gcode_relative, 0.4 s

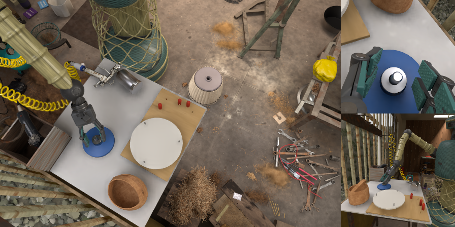R 921 -42 68, 66 22 -72, 32 -95 0, 60. Base. Camera 1184 279 1054, -35 1 -94, 2 100 0

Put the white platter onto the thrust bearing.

G91 G1 X-13.8 Y0.3 Z25.0 A-4.5 B-1.8 C11.5 S59.3
